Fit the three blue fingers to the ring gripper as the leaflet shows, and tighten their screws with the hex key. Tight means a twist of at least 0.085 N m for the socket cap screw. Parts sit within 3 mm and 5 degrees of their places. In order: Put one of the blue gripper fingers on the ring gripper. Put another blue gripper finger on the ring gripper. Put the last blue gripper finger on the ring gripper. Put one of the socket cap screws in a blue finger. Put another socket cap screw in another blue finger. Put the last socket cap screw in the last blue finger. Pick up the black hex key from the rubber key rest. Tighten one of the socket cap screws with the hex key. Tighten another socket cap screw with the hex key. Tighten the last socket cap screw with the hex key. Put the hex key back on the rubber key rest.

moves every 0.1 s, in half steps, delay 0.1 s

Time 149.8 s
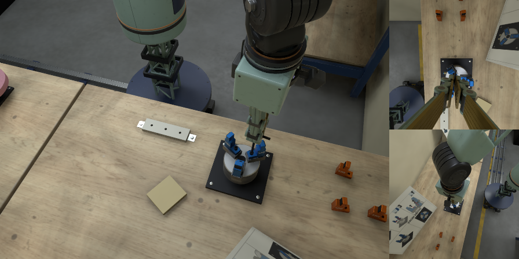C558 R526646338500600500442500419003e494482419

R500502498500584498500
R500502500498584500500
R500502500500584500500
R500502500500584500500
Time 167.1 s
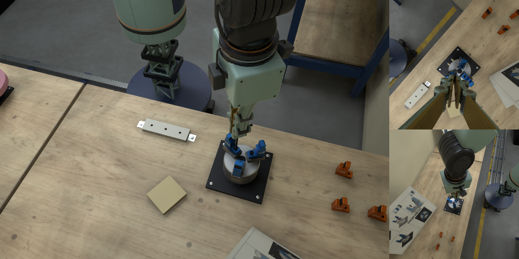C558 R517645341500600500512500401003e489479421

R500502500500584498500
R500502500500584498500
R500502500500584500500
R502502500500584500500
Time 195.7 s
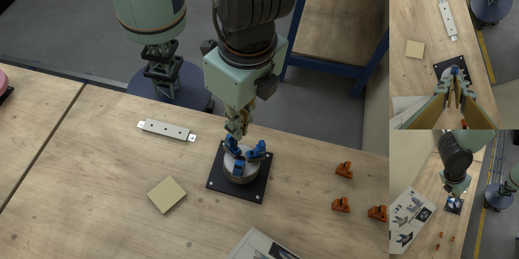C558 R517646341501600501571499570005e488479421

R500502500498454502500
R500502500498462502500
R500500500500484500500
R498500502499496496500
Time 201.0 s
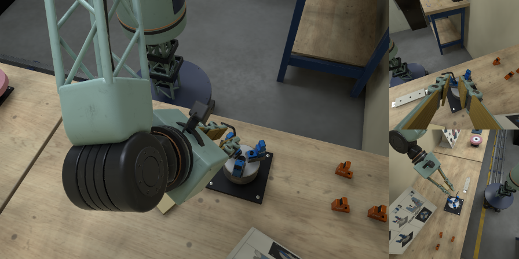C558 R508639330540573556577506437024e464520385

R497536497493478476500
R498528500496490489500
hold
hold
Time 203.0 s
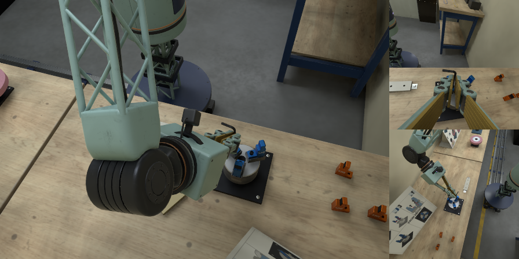C558 R512651337544570557584490447004e466523384

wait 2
R498456502500502500500
R499420504502508500500
R514422503511530506500
R535462498525554509500
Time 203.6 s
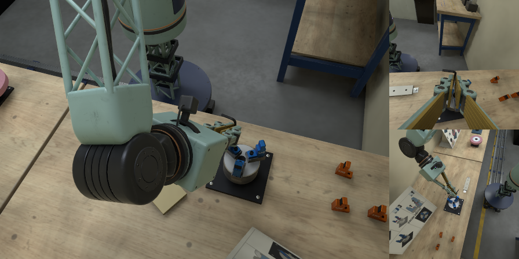C558 R513640337548570553579493439004e464513388

R545494489537568510500
R544502485539574507500
R537506481541574507500
R531506478543574507500
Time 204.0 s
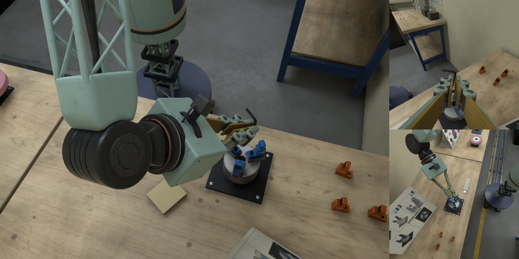C558 R522639335566561543540520411004e460512389

R526506473545572510500
R521506472545572508500
R511508468548570506500
R505510466548570504500
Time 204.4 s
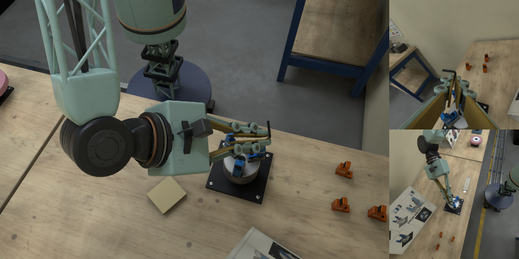C558 R527640329581553526493552415004e456510390

R499512465550568505500
R493514466553566503500
R487516466555564502500
R481518467555564500500
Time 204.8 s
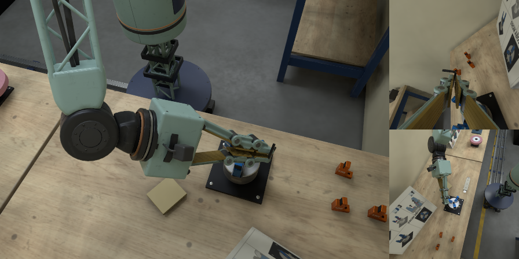C558 R526643322587549506460578452004e451509391

R476520470553564499500
R470522471554564497500
R463526473554562496500
R458528476554562496500
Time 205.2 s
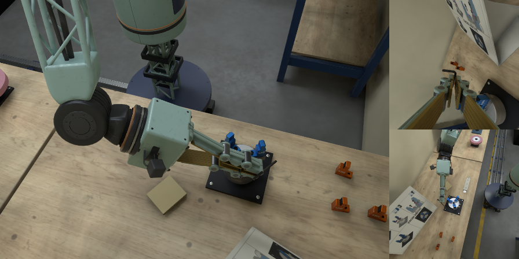C558 R520647316587548485453588507004e448507392

R455530482555562494500
R450532485555562492500
R445536488555562492500
R442538493556560490500
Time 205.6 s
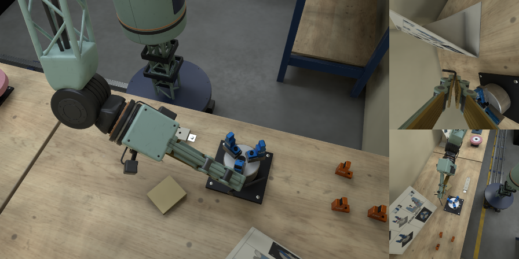C558 R509654313580551468474577558004e444505393

R438538501554560489500
R436540504554562487500
R432542512552562487500
R431544518552562487500
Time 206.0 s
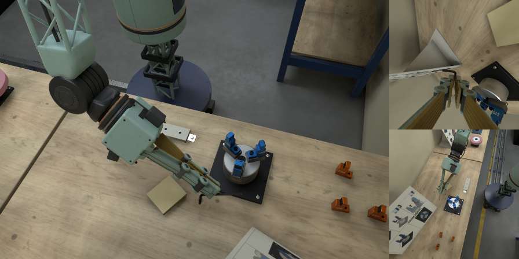C558 R496662314569557456514549586004e440504394

R429544523550564486500
R430546530550564486500
R429548536548564486500
R432548538544560487500
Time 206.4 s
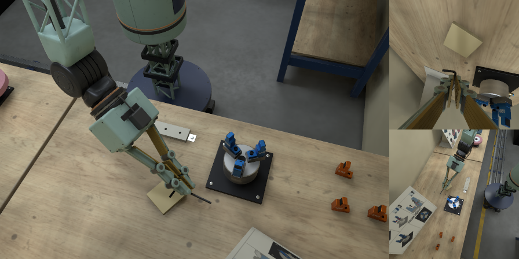C558 R479673321554567449563509577004e437503395

R455552527530540492500
R481552514515518497500
R498536502
hold
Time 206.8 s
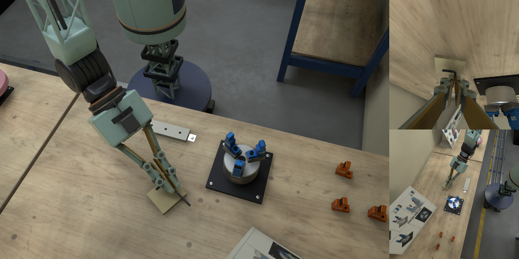C558 R475682324549570449572500569004e436507393

hold
hold
R500508500502502502500
R498516500
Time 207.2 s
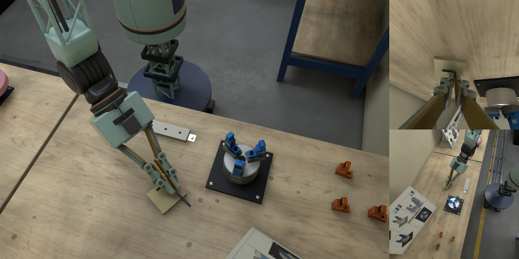C558 R475682324548571449573500569004e437507393

R500518498502502502500
R500512498
R500504500
hold
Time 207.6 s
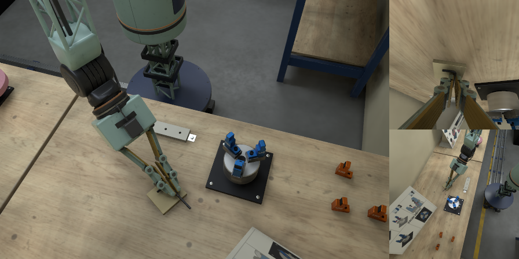C558 R475684324547572449573500568004e437508392

hold
hold
R500498500500500500514
R500498500500500500509
hold
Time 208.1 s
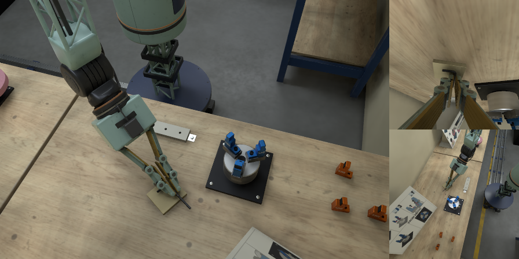C558 R475684324547572449573500568004e437508392

hold
hold
hold
R498496502
R492476507
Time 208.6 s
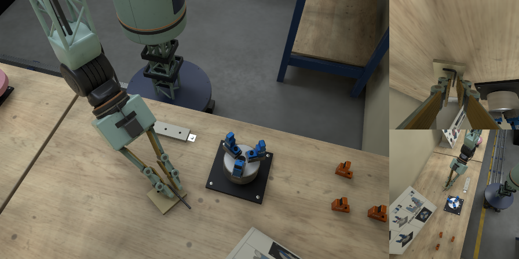C558 R475684324547572449573500568015e437508392

R490448510500500500540
R489420512500500500540
R492406510502498500540
R492398510502498500540
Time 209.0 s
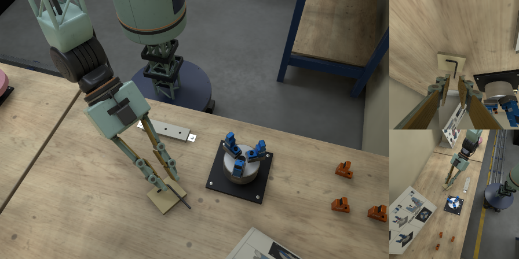C558 R473669326547572449573501568038e436495401

R492400508502498500532
R495420505
R497446503
R500472500
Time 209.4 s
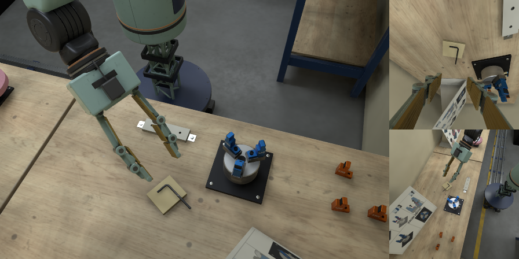C558 R471652327547572449573500568070e437481413

hold
hold
R500502500
hold
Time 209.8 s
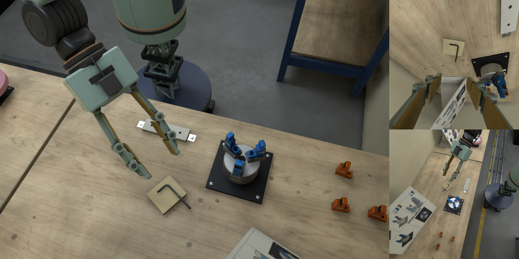C558 R471651328547572450573500569070e436480414

hold
hold
hold
hold
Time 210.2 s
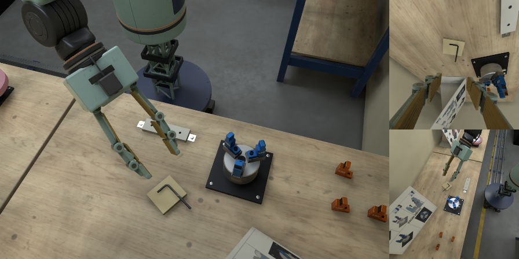C558 R471651328548572450573500569070e436481414

hold
hold
hold
hold
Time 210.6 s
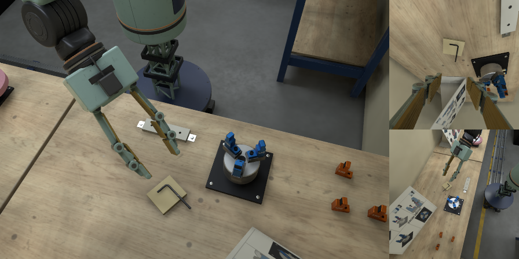C558 R471651328548572450573500569070e436481414

done
